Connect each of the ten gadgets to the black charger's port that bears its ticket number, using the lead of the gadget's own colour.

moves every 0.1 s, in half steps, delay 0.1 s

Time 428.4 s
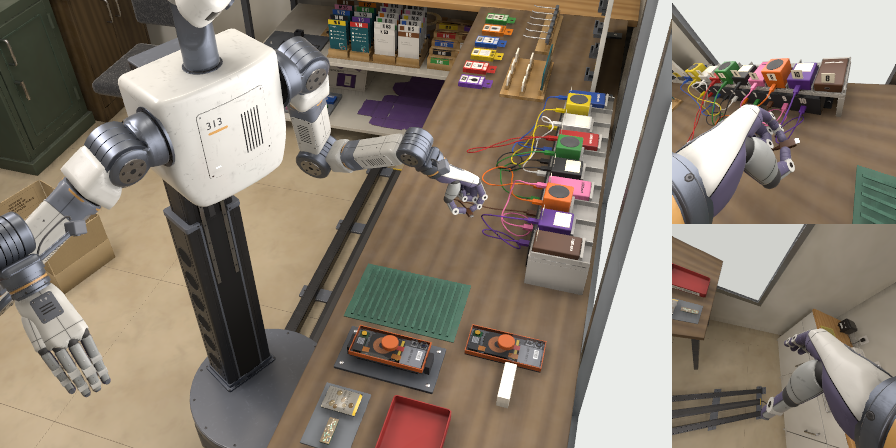C541 R390718420500600500566500425096t515488623i521606624m504606625r487607622l472604602e329729472 L568781565514595471409501458002t518466606i519442608m506455563r490457556l478459551e477770619

L561514442504422500500e586508377
L563518446504428500500e574498370
L556520452502440500500e556492380
L548518461500452500500e547484405
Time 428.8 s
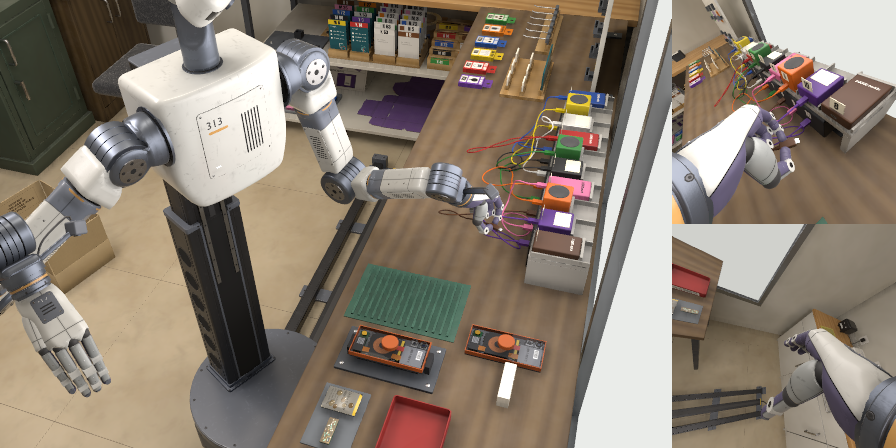C541 R390718420500600500566500425096t515488623i521606624m504606625r487607622l472604602e329729472 L581784553527595484443502418002t518466606i519442608m506455563r490457556l478459551e493772594

L538516476500468500500
L529512485500480500500t501495498i500506497m500500499
L516508494500490500500t501497499i500505498
Lm500501501r500500501
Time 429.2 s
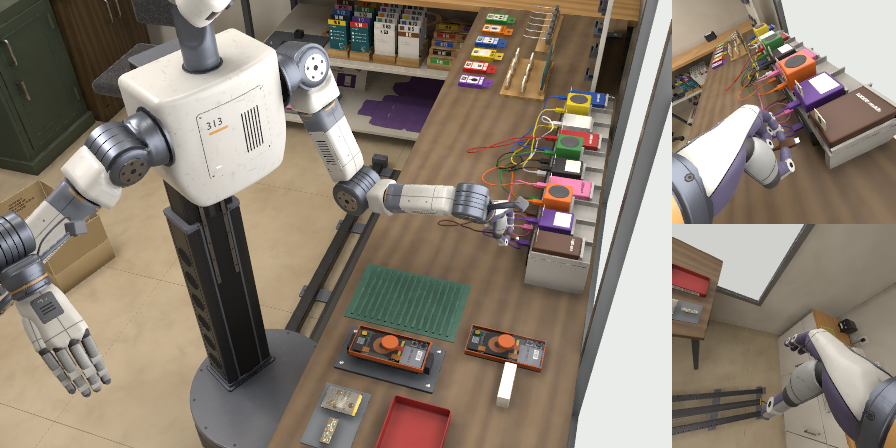C541 R390718420500600500566500425096t515488623i521606624m504606625r487607622l472604602e329729472 L588787549529595490462502408002t518466606i519442608m506455563r490457556l478459551e501769579

L500500500l500500501
Lm500501502
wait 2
L510500497502498498500t500495498i501505497l501500500
L520500494502496498500m500499499
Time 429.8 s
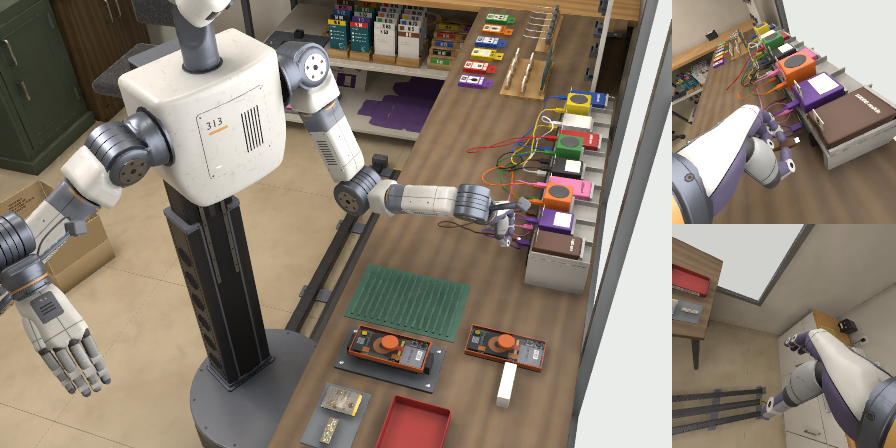C541 R390718420500600500566500425096t515488623i521606624m504606625r487607622l472604602e329729472 L589788549530595490462502407002t518466606i519442608m506456565r490457557l478459552e502769578

L525500489502494498500r500500499l501500499
L525500489502494498500l500500499
L521500492m500500499
L518500494502500498500
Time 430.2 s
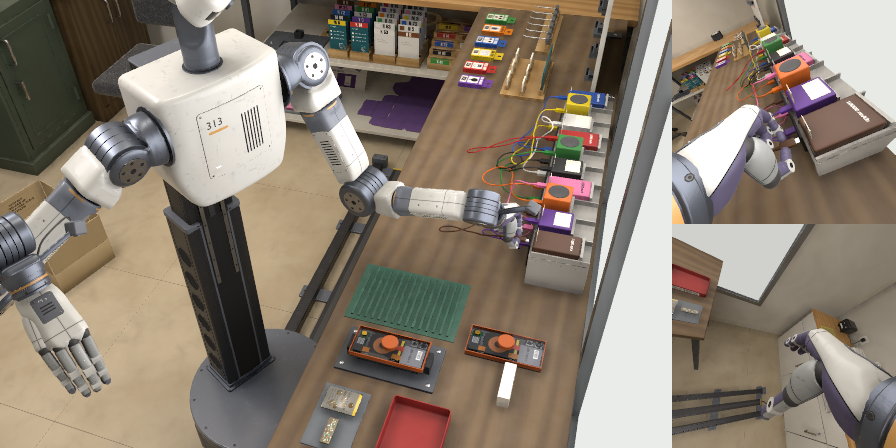C541 R390718420500600500566500425096t515488623i521606624m504606625r487607622l472604602e329729472 L594788547531595493466504406002t518466606i519442608m506455564r490457556l478459551e505767575

L512500497
L508500497
L506498497
L506498497
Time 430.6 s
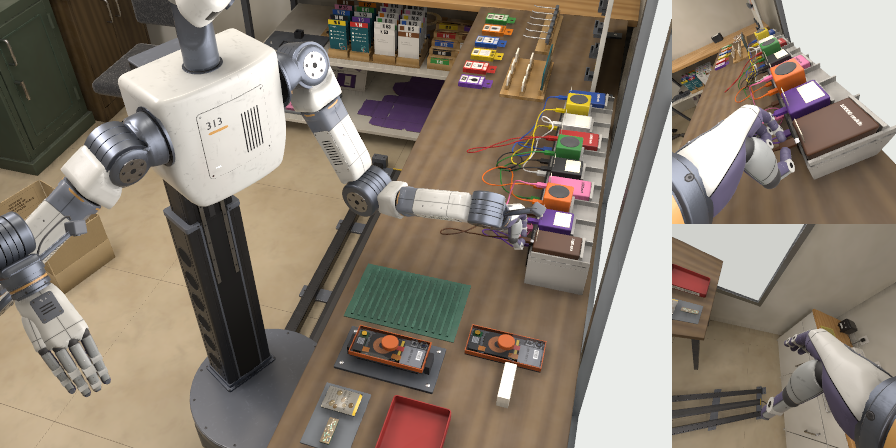C541 R390718420500600500566500425096t515488623i521606624m504606625r487607622l472604602e329729472 L596788546532595493466505406002t518466606i519442608m506455563r490457556l478459551e507766574

L506500497
L506502497t501494497i501507496
Lt501493497
L504500500t502492496i502509495
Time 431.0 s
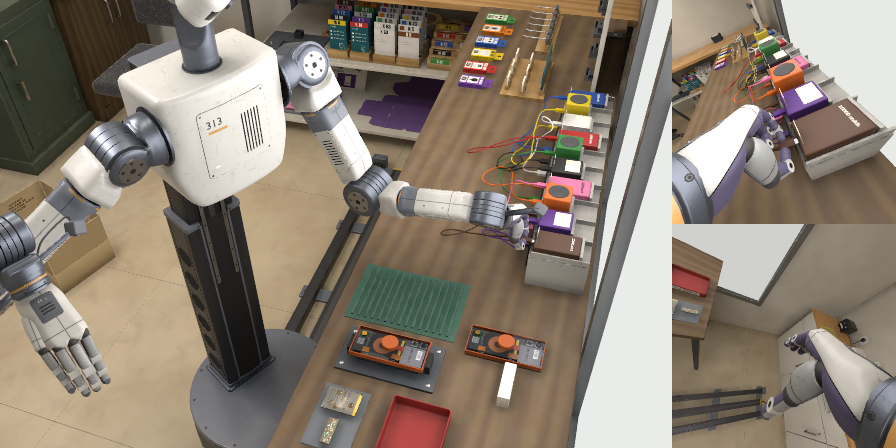C541 R390718420500600500566500425096t515488623i521606624m504606625r487607622l472604602e329729472 L597788546532594493466505406002t517466606i518442608m506455563r490457556l478459551e508765573

Lt502491496i502510494
Lt502490495i502511493
Lt503489495
L502502498
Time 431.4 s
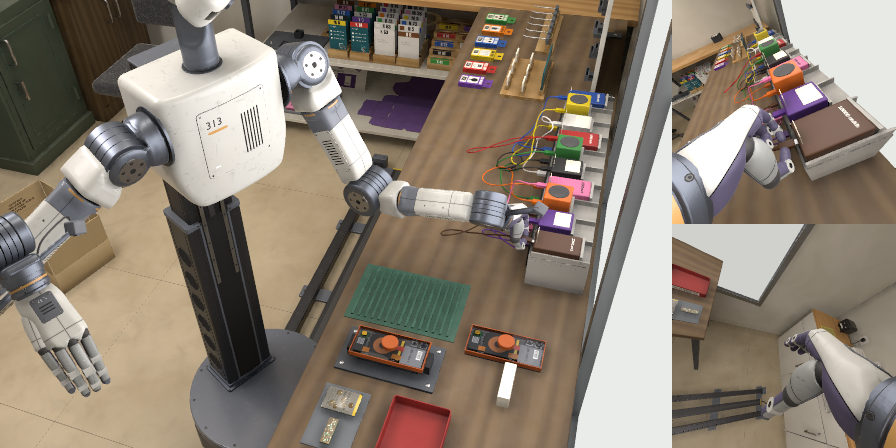C541 R390718420500600500566500425096t515488623i521606624m504606625r487607622l472604602e329729472 L597787546532594493466505406002t517466606i518442608m506455563r490457556l478459551e508765573

hold
hold
hold
hold
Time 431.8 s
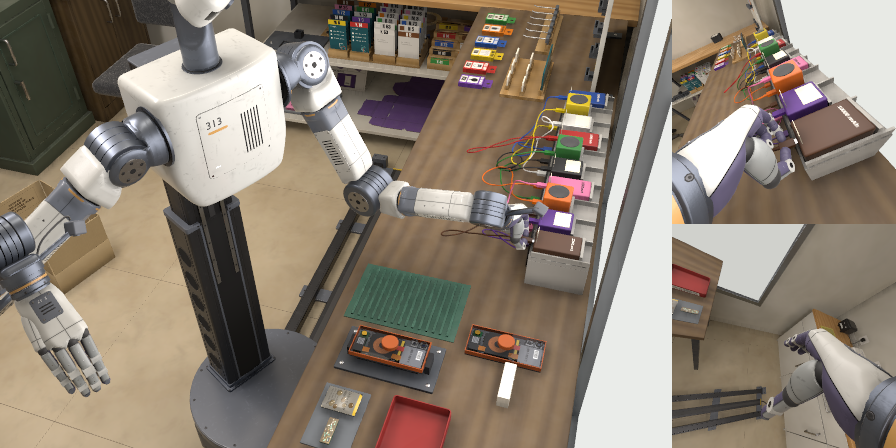C541 R390718420500600500566500425096t515488623i521606624m504606625r487607622l472604602e329729472 L597787546532594493466505406002t518466606i518442608m506455563r490457556l478459551e508765573

hold
L502502500496496502500t502486493i503513491
L502502500495494507500t503479488i505519486m500500501
L502500498493492507500t503477485i505522483
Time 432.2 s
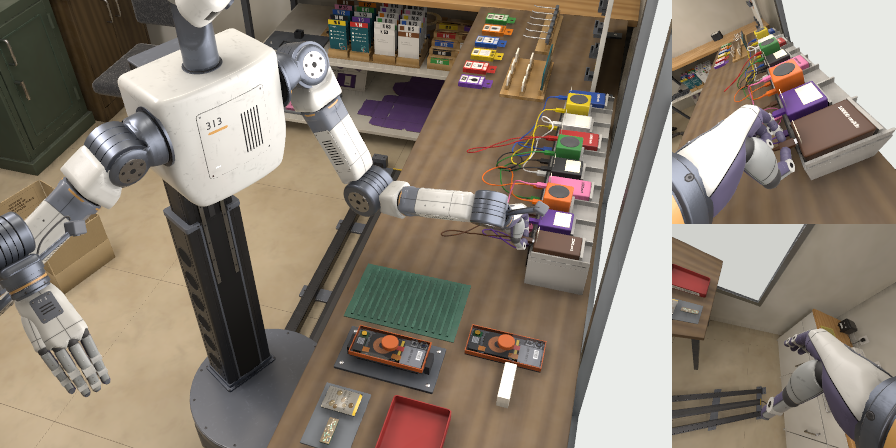C541 R390718420500600500566500425096t515488623i521606624m504606625r487607622l472604602e329729472 L597787546532595492467503406002t518466606i518442608m506455563r490457556l478459551e508765573

L502500498493492507500t503476485m500499500
Lm500500499
L504502500498496502500
L506502499t503478486i505521484r500499499
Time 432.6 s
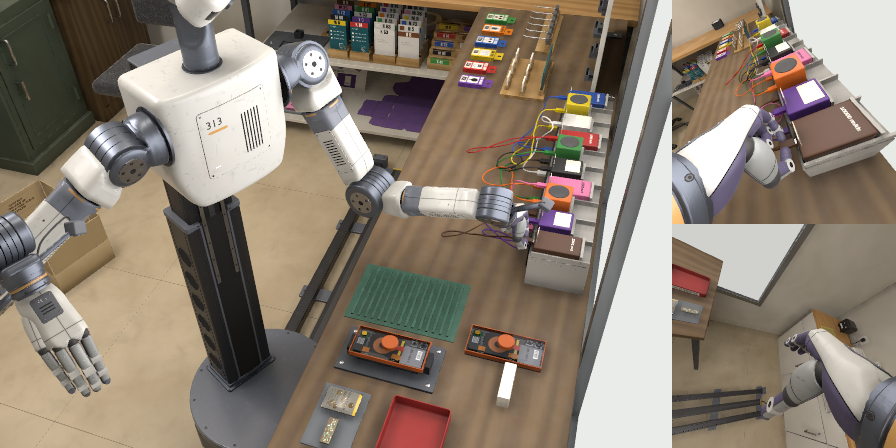C541 R390718420500600500566500425096t515488623i521606624m504606625r487607622l472604602e329729472 L597787545528595490471498404002t518466607i519442608m506455563r490457556l478459551e509764570

L506500497498498502500t503481489i504518488
L508500497496500502500t504479487i505520486
L508502497494498503500t504477485i505522484
L510502497t505476484i506523482
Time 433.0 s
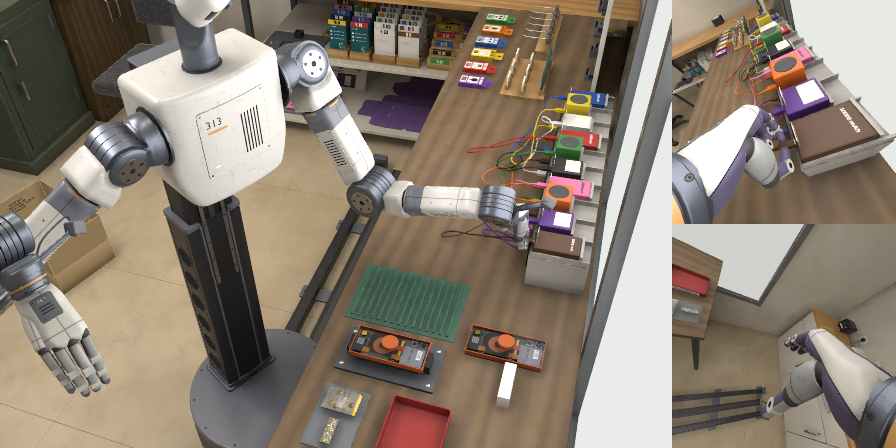C541 R390718420500600500566500425096t515488623i521606624m504606625r487607622l472604602e329729472 L597787545527595488472496404002t517466607i518442608m506455563r490457556l478459551e510763570

L512500495496498502500i506523483
L514500495494498503500
L514502495494498503500
L512502495496498500500
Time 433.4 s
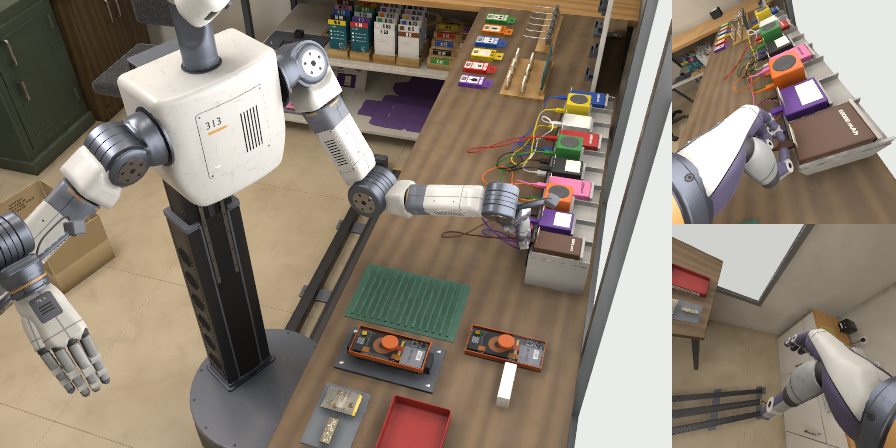C541 R389718420500600500566500425096t515488623i521606624m504606625r487607622l472604602e329729472 L598787545526595486474493404002t516465606i518442608m506455563r490457556l478459551e511763569

L513502493
hold
L513502493500500500500
hold
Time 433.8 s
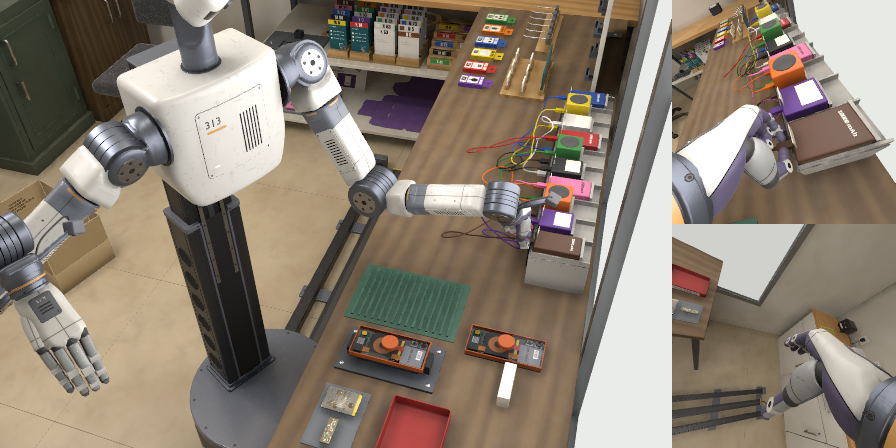C541 R389718420500600500566500425096t515488623i521606624m504606625r487607622l472604602e329729472 L599787544526595485475492403001t515465606i518442609m506455563r490457556l478459551e511762568

L512502495
hold
L508502495t504487494i503513492
L502502498t500499500i500501500
L498502498t500502500i500498500
Lt500505501i499496500
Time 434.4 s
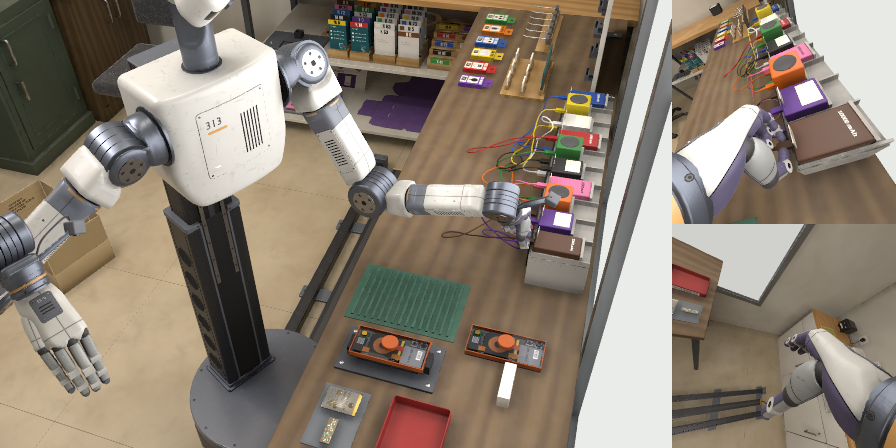C541 R390718420500600500566500425096t515488623i521606624m504606625r487607622l472604602e329729472 L598787544527595485475492403002t515465606i518441609m506455563r490457556l478459551e511762568

Lt501509500i499491499m500501503r500501502l500501501
Lt502507501m500501507r500504504l501503503
L496492502t502503500i500496499m500502507r500501505l501502505
L494484503m500501507r500501503l501501503
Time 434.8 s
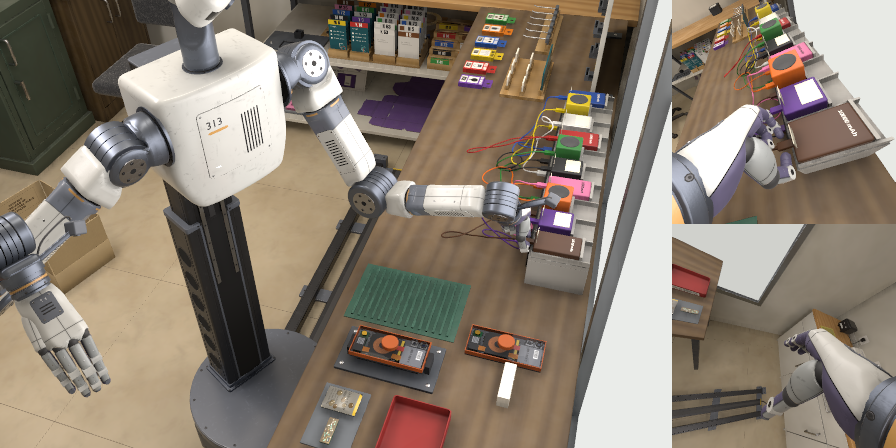C541 R390718420500600500566500425096t515488623i521606624m504606625r487607622l472604602e329729472 L598787544526595485475492403014t516474607i517433608m506456567r490459558l478461553e510763568

L486472505m500500505r500499505l500500502
L477464508l500500502
L465454510500502500500m500499502
L450448507500504500500r500500502l501500502e485510514
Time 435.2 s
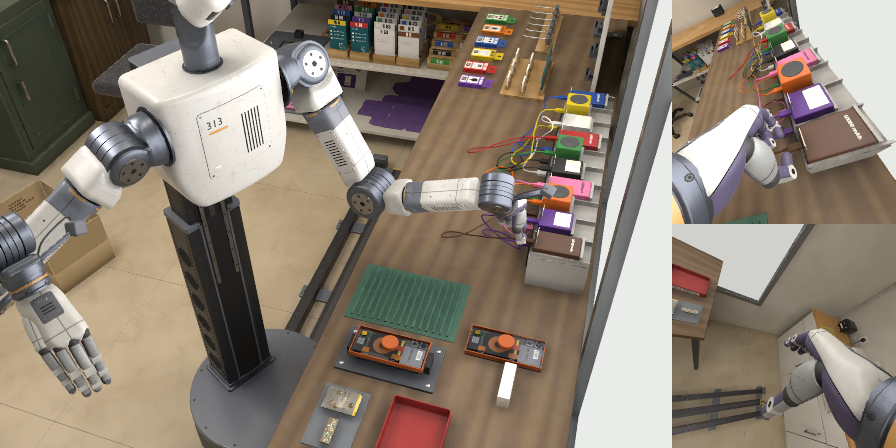C541 R390718420500600500566500425096t515488623i521606624m504606625r487607622l472604602e329729472 L595781546527595485475492403013t517473607i518433608m506457573r490459564l478461557e509763569

L437444496500510500500l501500502e479512512
L426444485500518502500r500501501e461514490
L421448472500526502500r500501501l500500502e440514466
L418454460500532500500l500500501e432510459
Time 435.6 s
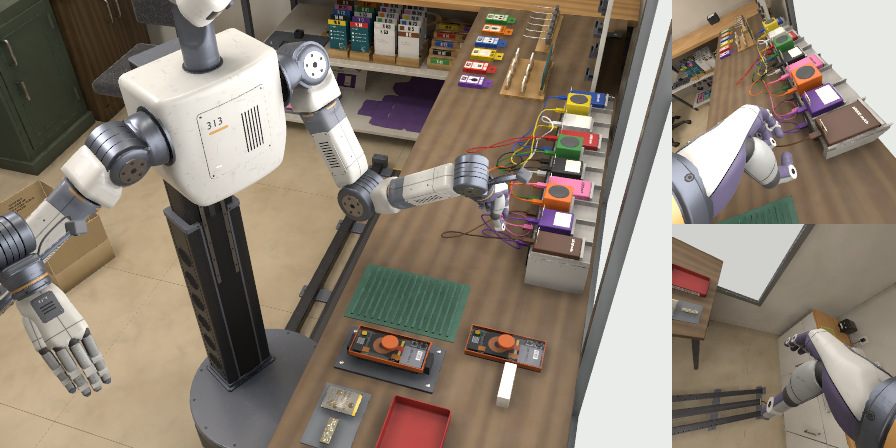C541 R390718420500600500566500425096t515488623i521606624m504606625r487607622l472604602e329729472 L581769544525595482466491406013t517473607i518433608m506456574r490459565l479461559e504766569

L419462450500534500500e436508464
L422470443502536500500e443504471
L432480442502534500500e454502480
L447486447500530500500
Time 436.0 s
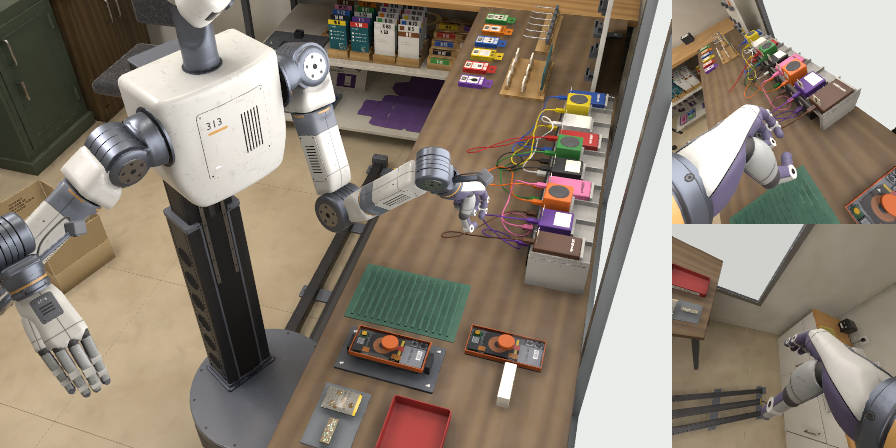C541 R390718420500600500566500425096t515488623i521606624m504606625r487607622l472604602e329729472 L564762533520595477444492418013t517473607i518433608m506456574r490460566l479461560e491768562

L460492460500522502500
L473496474500514502500
L487498487500508500500
L495500494
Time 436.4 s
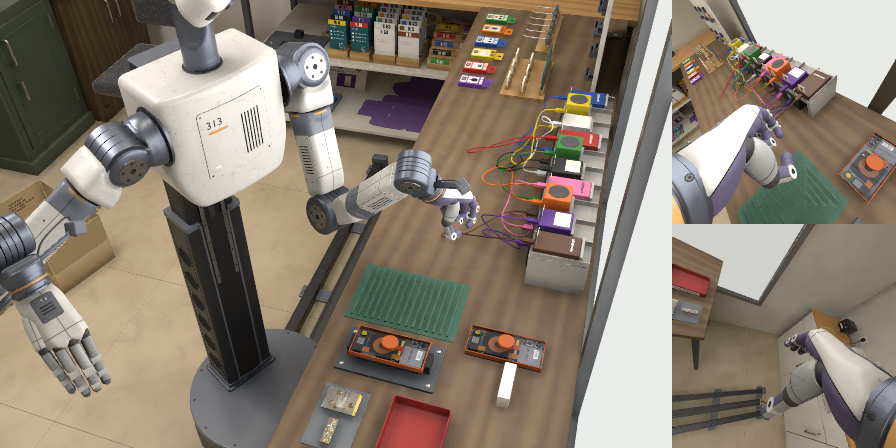C541 R390718420500600500566500425096t515488623i521606624m504606625r487607622l472604602e329729472 L557760526516595475433492426013t517473607i518433608m506456574r490460566l479461560e486768560

hold
L500500500
hold
hold
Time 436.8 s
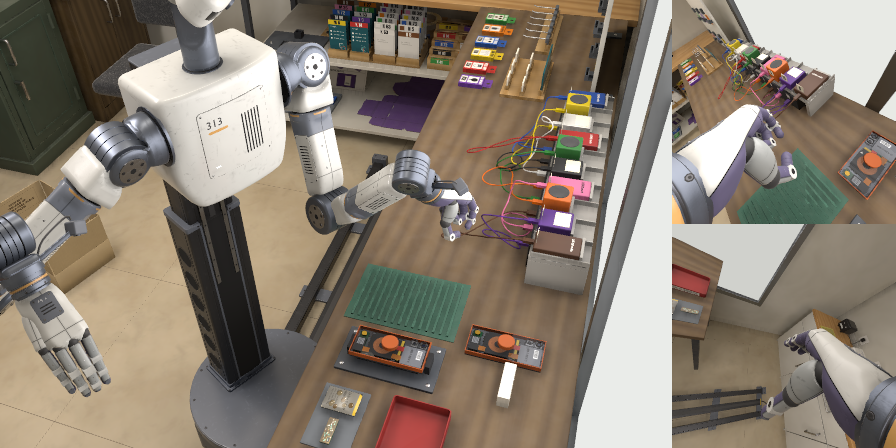C541 R390718420500600500566500425096t515488623i521606624m504606625r487607622l472604602e329729472 L556760525516595475432492427013t517473607i518433608m506456574r490460566l479461560e485768560

hold
hold
hold
hold
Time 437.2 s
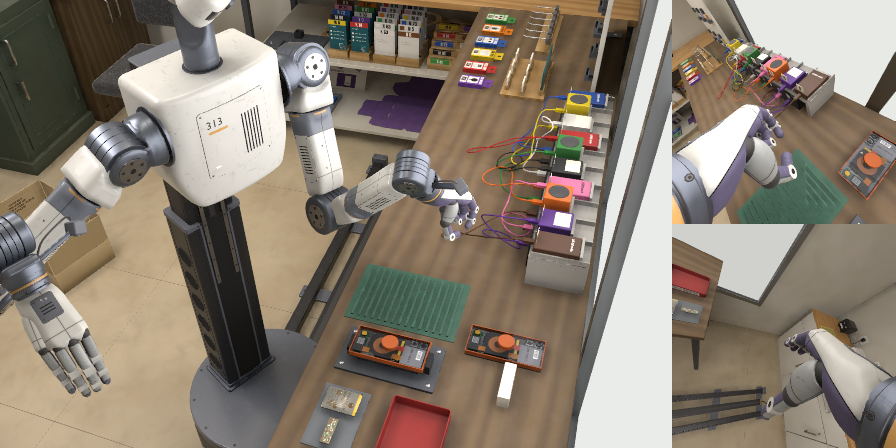C541 R390718420500600500566500425096t515488623i521606624m504606625r487607622l472604602e329729472 L556760525516595475432492427013t517473607i518433608m506456574r490460566l479461560e485768560

done
